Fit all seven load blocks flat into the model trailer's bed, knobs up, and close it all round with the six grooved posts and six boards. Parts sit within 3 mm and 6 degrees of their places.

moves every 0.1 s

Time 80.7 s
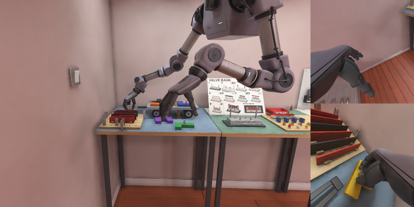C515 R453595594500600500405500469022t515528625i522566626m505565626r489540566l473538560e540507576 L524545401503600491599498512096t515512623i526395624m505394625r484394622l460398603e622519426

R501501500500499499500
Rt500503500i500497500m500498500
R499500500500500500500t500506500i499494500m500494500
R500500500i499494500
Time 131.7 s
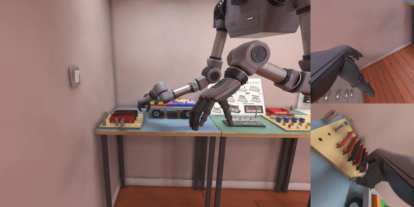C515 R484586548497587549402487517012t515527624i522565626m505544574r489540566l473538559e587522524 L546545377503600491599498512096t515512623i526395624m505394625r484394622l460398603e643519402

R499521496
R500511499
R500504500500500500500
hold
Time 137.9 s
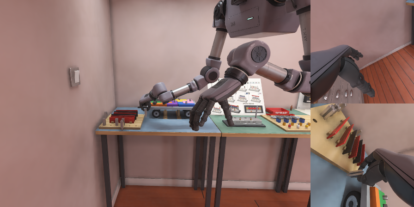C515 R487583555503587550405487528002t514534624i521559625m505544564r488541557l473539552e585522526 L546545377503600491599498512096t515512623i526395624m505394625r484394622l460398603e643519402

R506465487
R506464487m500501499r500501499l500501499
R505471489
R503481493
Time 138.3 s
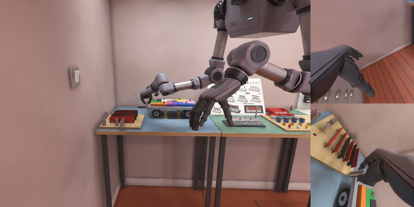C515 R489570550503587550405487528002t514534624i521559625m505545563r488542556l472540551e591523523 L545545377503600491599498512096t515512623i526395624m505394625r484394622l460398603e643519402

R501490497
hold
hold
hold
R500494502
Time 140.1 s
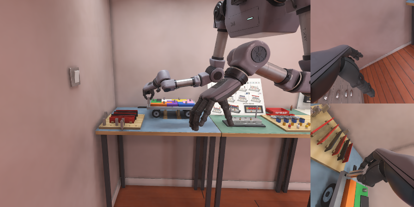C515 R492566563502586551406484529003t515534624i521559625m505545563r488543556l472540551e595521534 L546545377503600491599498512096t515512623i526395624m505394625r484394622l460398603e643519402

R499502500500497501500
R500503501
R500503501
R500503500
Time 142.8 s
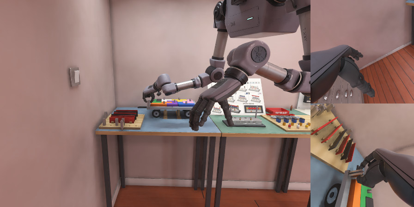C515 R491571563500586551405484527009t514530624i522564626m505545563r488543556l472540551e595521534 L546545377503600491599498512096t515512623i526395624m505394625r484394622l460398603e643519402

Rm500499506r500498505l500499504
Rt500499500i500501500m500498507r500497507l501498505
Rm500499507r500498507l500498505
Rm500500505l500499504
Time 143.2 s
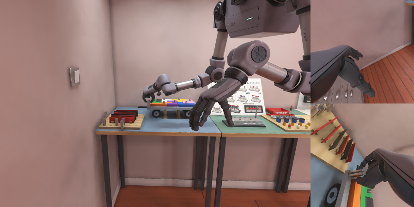C515 R491571563500586551405484527010t514528624i522565626m505543570r489540563l473538556e595521534 L546545377503600491599498512096t515512623i526395624m505394625r484394622l460398603e643519402

Rt501499500m500501504r500500503l500500503
hold
R500497500l500500501
R500491500
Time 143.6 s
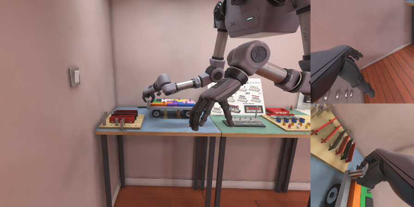C515 R491571563500586551405484527012t515528624i522565626m505544574r489540566l473538559e595521534 L546545377503600491599498512096t515512623i526395624m505394625r484394622l460398603e643519402

R500482500
R499474499
R497473496500501500500
R494480491500503499500
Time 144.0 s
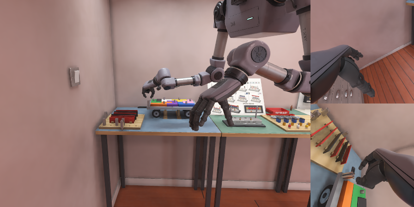C515 R491561562500586551405483527012t515527624i522565626m505544574r489540566l473538559e595521534 L546545377503600491599498512096t515512623i526395624m505394625r484394622l460398603e643519402

R491494486500504499500
R489510483500505499500
R489521482500505499500
R489525482500505500500
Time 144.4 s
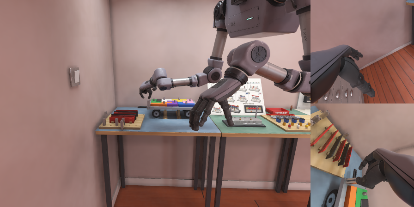C515 R487564556504586551407485533012t515527624i522565626m505544574r489540566l473538559e588522526 L546545377503600491599498512096t515512623i526395624m505394625r484394622l460398603e643519402

R491523485500504500500
R494517489
R497509494499501500500
R499504498
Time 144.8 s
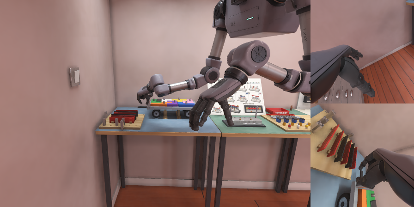C515 R484571551507586550408485537012t515527624i522565626m505544574r489540566l473538559e584522521 L545545377503600491599498512096t515512623i526395624m505394625r484394622l460398603e643519402

hold
hold
hold
B501500505
B506498519
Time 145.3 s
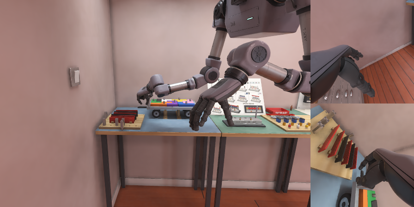C515 R483572550506586550408485537012t515527624i522565626m505544574r489540566l473538559e583522520 L546545376503600491599498512096t515512623i526395624m505394625r484394622l460398603e643519402

B513496537
B519494551
R498499499 B521494556
B518495552
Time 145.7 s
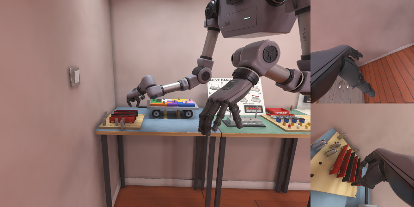C515 R466571532500586551404485525012t515527624i522565626m505544574r489540566l473538559e569522516 L551545368504600492597498525096t515512623i526395624m505394625r484394622l460398603e644519407

B513496539
B506498519
hold
hold
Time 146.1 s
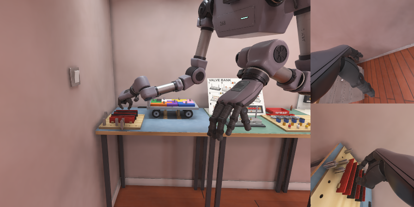C515 R457571521496586550403485517012t515527624i522565626m505544574r489540566l473538559e561522513 L555545364505600492595498532096t515512623i526395624m505394625r484394622l460398603e645519410

hold
hold
hold
hold
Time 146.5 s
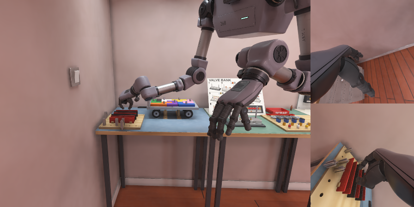C515 R458571521496586550403485517012t515527624i522565626m505544574r489540566l473538559e562522513 L555545364505600492595498532096t515512623i526395624m505394625r484394622l460398603e645519410

R497503493500502500500
R494507485500504499500
R490511476500505499500
R489514473500506499500
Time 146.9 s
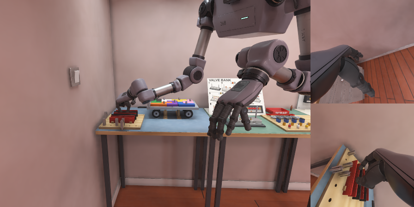C515 R455575514500586550404486523012t515527624i522565626m505544574r489540566l473538559e557520507 L555545364505600492595498532096t515512623i526395624m505394625r484394622l460398603e645519410

R491512477499506499500
R493508483499505500500
R497504492500502500500
R500502497
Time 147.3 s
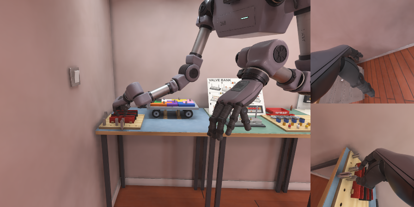C515 R453578508503587550405487529012t515527624i522565626m505544574r489540566l473538559e549517500 L555545364505600492595498532096t515512623i526395624m505394625r484394622l460398603e645519410

hold
hold
hold
R500506499
R501513499
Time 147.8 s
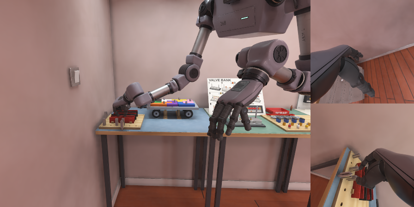C515 R453579508503587550405487529012t515527624i522565626m505544574r489540566l473538559e549517500 L555545364505600492595498532096t515512623i526395624m505394625r484394622l460398603e645519410

R501518499
R500521500
R499519500
R500514500
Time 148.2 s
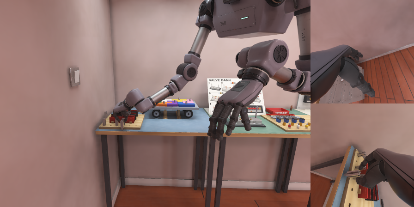C515 R453587507503586550405487529012t515527624i522565626m505544574r489540566l473538559e546516499 L555545364505600492595498532096t515512623i526395624m505394625r484394622l460398603e645519410

R500508500
R500503500
hold
Ri500498500
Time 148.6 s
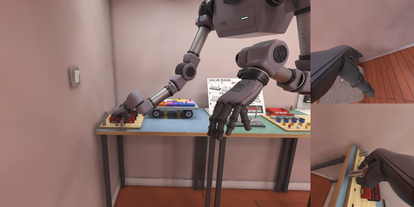C515 R453589507503587550405487529012t515527624i522565626m505544574r489540566l473538559e545515499 L555545364505600492595498532096t515512623i526395624m505394625r484394622l460398603e645519410

Rt500504500i500495500
hold
Ri500495500
Rt500503501i500495500
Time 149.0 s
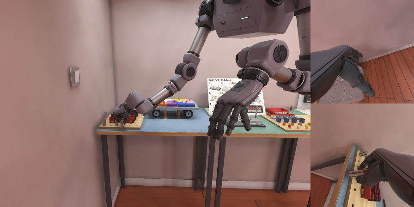C515 R453589507503587550405487529006t515531624i522561626m505544574r489540566l473538559e545515499 L555545364505600492595498532096t515512623i526395624m505394625r484394622l460398603e645519410

Ri500495500
Rt499500500i500498499
Rt500505498i499495498m500500499r500500499
Rt501509497i499492497m500500497r500500497l500500497
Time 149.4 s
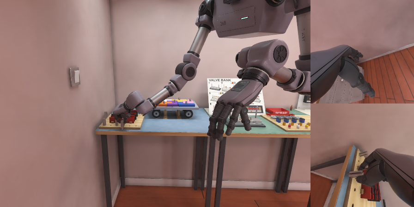C515 R453589507503587550405487529005t515531625i521558625m505544574r489540566l473538559e545515499 L555545364505600492595498532096t515512623i526395624m505394625r484394622l460398603e645519410

hold
Ri499491497m500500497r500500497
R500499500t502508498m500500497r500500497l500500498
R500494500m500500497l500500498
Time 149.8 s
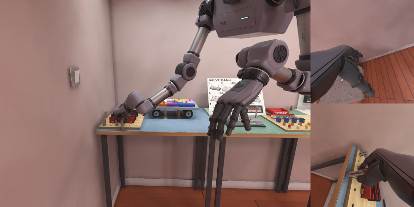C515 R453589507503587550405487528003t514532624i521557625m505544570r489540562l473538556e545515499 L555545364505600492595498532096t515512623i526395624m505394625r484394622l460398603e645519410

R500487500m500500497r500500497l500500498
R500479500
R500472500m500500497r500501497l500501498
R500467500
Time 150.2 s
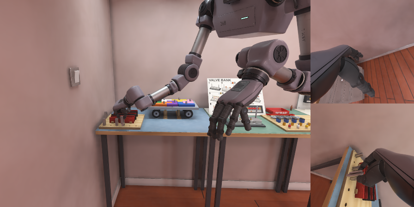C515 R453581507503587550405487528003t515532624i521557625m505544567r489541559l473538554e549517500 L555545364505600492595498532096t515512623i526395624m505394625r484394622l460398603e645519410

R500465500m500500497r500501498l500501498
R500472500
R500481500
R500491500m500501498r500501499l500501499
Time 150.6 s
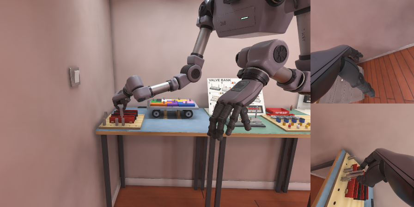C515 R453569507503587550405487528003t515532624i521557625m505544564r488541557l473539552e552518500 L555545364505600492595498532096t515512623i526395624m505394625r484394622l460398603e645519410

hold
hold
hold
R507499504
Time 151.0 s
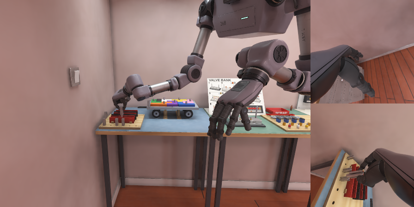C515 R453568507503587550405487528004t515532624i521557625m505545562r488542556l472540551e552518500 L555545364505600492595498532096t515512623i526395624m505394625r484394622l460398603e645519410

R515499510
R526499517
R533497523
R541496528
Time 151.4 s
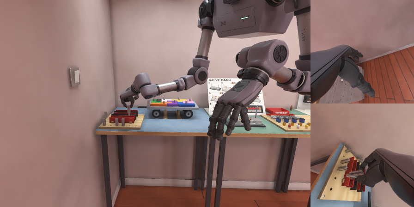C515 R465567515503587550405487528004t515532624i521557625m505545562r488542556l472540551e562521505 L555545364505600492595498532096t515512623i526395624m505394625r484394622l460398603e645519410

R545496530501500501500
R546496531
R546496531
R546496532
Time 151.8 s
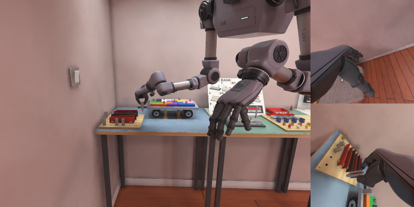C515 R485565528502586550405486528004t515532624i521557625m505545562r488542556l472540551e583523517 L555545364505600492595498532096t515512623i526395624m505394625r484394622l460398603e645519409

R546496531
R547496531501501500500
R546496531t503509497r500501500
R547496532501500500500
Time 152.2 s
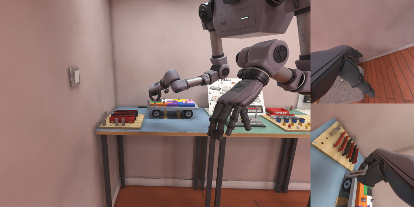C515 R505563542502586551405485528004t515532624i521557625m505545562r488543556l472540551e603517532 L555545364505600492595498532096t515512623i526395624m505394625r484394622l460398603e645519409

R546496532
R545497531501500500500
R544498530
R541501527
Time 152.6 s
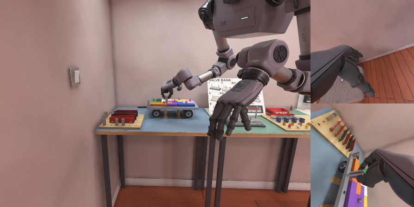C515 R525562555501586552405485528004t516532624i521557625m505545562r488543556l472540551e619503549 L555545364505600492595498532096t515512623i526395624m505394625r484394622l460398603e645519409

R536504524
R523508515
R512511508
R505508503
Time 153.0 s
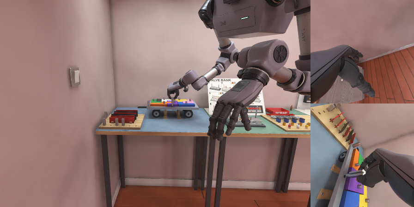C515 R534566561501586552405485528004t516532624i521557625m505545562r488543556l472540551e625494557 L555545364505600492595498532096t515512623i526395624m505394625r484394622l460398603e645519410

R501503501
hold
hold
hold
R501501500501498501500
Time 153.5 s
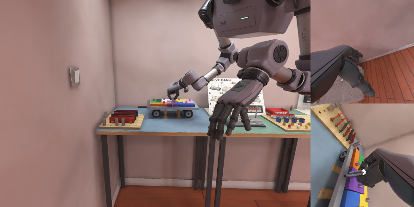C515 R534566561501586552405485528004t516532624i521557625m505545562r488543556l472540551e625494557 L555545364505600492595498532096t515512623i526395624m505394625r484394622l460398603e645519410

R501503500501496501500
R501503500
R500502500500498500500t501508498i499492497
R499502500
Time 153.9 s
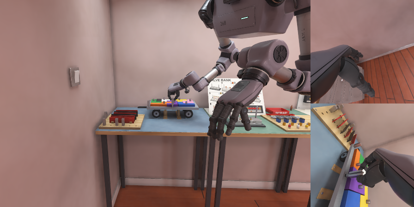C515 R534567561499585552404484524004t515532624i521557625m505545562r488543556l472540551e625493557 L555545364505600492595498532096t515512623i526395624m505394625r484394622l460398603e645519410

R500503500
R500503500
R500503499
R500502500
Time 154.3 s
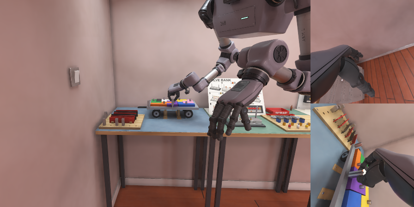C515 R534568561498585553404484524004t515532624i521557625m505545562r488543556l472540551e625494557 L555545364505600492595498532096t515512623i526395624m505394625r484394622l460398603e645519410

R500501500
hold
hold
R500503500
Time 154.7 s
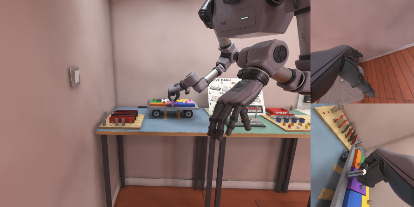C515 R534568561498585552404484524004t515532624i521557625m505545562r488543556l472540551e625494557 L555545364505600492595498532096t515512623i526395624m505394625r484394622l460398603e645519410

R500506500
R500507500
R500506500
R500504500
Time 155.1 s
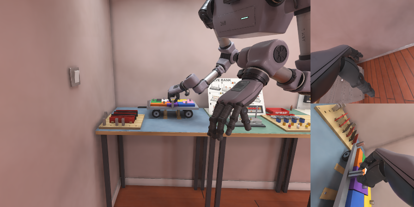C515 R534571561498585553404484524004t515532624i521557625m505545562r488543556l472540551e625495556 L555545364505600492595498532096t515512623i526395624m505394625r484394622l460398603e645519410

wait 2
Rt502507498i500494498
Rt501502500i500498500
Rt500499500i500501500
hold
Rt500499500
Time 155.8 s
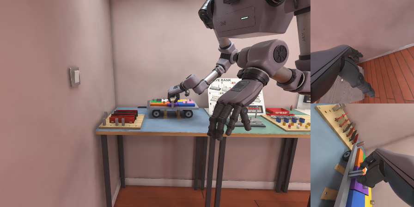C515 R534571561498585552404484524006t515531624i521559626m505545562r488543556l472540551e625495556 L555545364505600492595498532096t515512623i526395624m505394625r484394622l460398603e645519410

Rt500499500i500501500
Rt500497500i500503500
Rt500496500i500505500
Rm500500501r500499501l500500501
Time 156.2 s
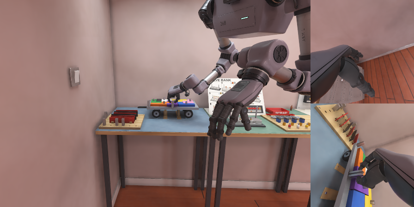C515 R534572561498585552404484524011t515528624i522562626m505545562r488543556l472540551e625495556 L555545364505600492595498532096t515512623i526395624m505394625r484394622l460398603e645519410

Rt500499500i500504500m500499506r500498505l500499504
Rm500500507r500497507l501498505
Rm500500506r500498507l500498506
Rm500500506r500499505
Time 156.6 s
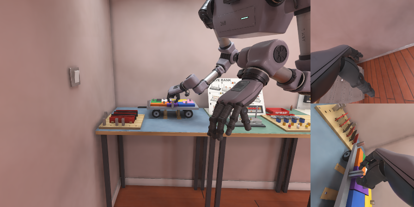C515 R534571561498585552404484524013t515527624i522565626m505544570r489540564l473538557e625495556 L555545364505600492595498532096t515512623i526395624m505394625r484394622l460398603e645519410

Rm500499505l500500503
hold
R500499500r500500501
R500493500
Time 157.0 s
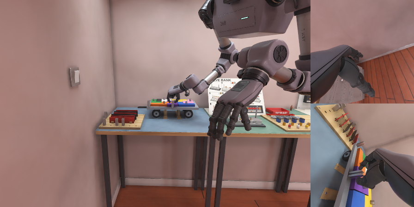C515 R534571561498585552404484524012t515527624i522565626m505543574r489540566l473538559e625495556 L555545364505600492595498532096t515512623i526395624m505394625r484394622l460398603e645519410

R500484500
R500473500
R499464499
R493462497500497500500
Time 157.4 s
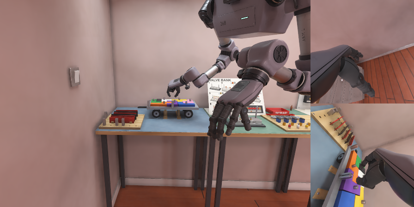C515 R533558560498585552404484523012t515527624i522565626m505543574r489540566l473538559e626490560 L555545364505600492595498532096t515512623i526395624m505394625r484394622l460398603e645519410

R486466494500493500500
R477479490499488500500
R468491484498484500500
R460503481498480499500
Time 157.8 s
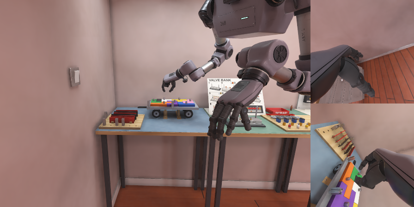C515 R522551555488586549401484504012t515527624i522565626m505543574r489540566l473538559e620487568 L555545364505600492595498532096t515512623i526395624m505394625r484394622l460398603e645519410

R457512480497479499500
R456515479497478499500
R456515479497478499500
R455516479497477498500
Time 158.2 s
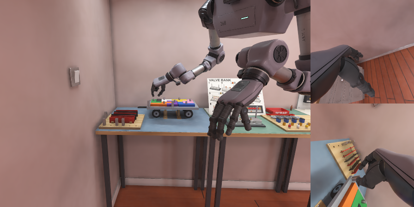C515 R502558546476588540405486472012t515527624i522565626m505543574r489540566l473538559e608494570 L555545364505600492595498532096t515512623i526395624m505394625r484394622l460398603e645519410

R455516479497477498500
R455516479497477498500
R455516479497477498500
R454516480498477497500
